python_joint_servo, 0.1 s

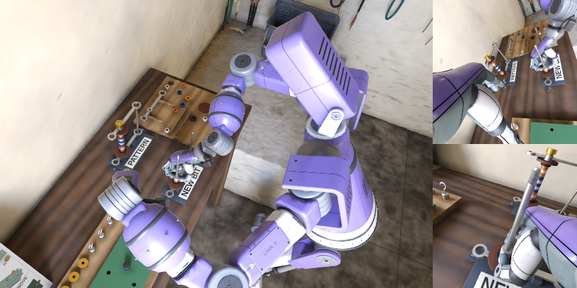R joints 100 18 -108 112 27 -69 123, 442 100 57, 1 37 -93, 100 -3 0, 9, tips 17 30 106, 18 63 109, 7 45 65, -10 42 57. L joints 85 68 -39 92 105 -87 -40, 479 326 266, 0 0 -100, -47 88 0, 96, tips 15 12 123, 21 -106 124, 4 -106 125, -13 -107 122. Torso joints 467. Base. Camera 214 745 1156, 11 -61 -78, -93 -34 13
right.servo_j([1.749, 0.307, -1.881, 1.963, 0.476, -1.198, 2.140])
right.gripper.move(0.009)
right.move_thumb(0.017, 0.030, 0.106)
right.move_index(0.018, 0.063, 0.109)
right.move_middle(0.007, 0.045, 0.065)
right.move_ring(-0.010, 0.042, 0.057)
left.servo_j([1.477, 1.185, -0.689, 1.600, 1.831, -1.523, -0.692])
left.gripper.move(0.096)
left.move_thumb(0.015, 0.012, 0.123)
left.move_index(0.021, -0.106, 0.124)
left.move_middle(0.004, -0.106, 0.125)
left.move_ring(-0.013, -0.107, 0.122)
torso.move(0.467)
base.move(0.000, 0.000, 0.000)

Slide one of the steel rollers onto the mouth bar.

right.servo_j([1.768, 0.313, -1.862, 1.983, 0.503, -1.214, 2.130])
right.gripper.move(0.012)
right.move_thumb(0.017, 0.028, 0.107)
right.move_index(0.018, 0.064, 0.108)
right.move_ring(-0.010, 0.041, 0.058)
